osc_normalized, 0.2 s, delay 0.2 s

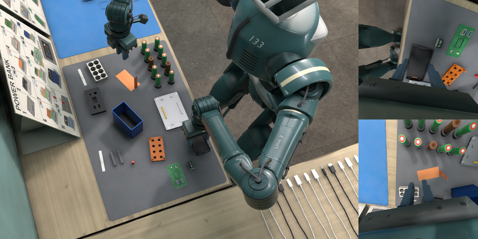R 439 -213 109, -1 0 -100, -39 92 0, 21. L 299 149 53, 1 0 -100, 100 3 1, 51. Base. Camera 662 723 1432, -21 -42 -88, -93 35 6

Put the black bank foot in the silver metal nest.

[0.000, 0.000, 0.000, 0.000, 0.000, 0.000, 0.62, -0.032, -0.276, 0.009, 0.000, 0.000, 0.000, 0.24, 0.000, 0.000, 0.000]
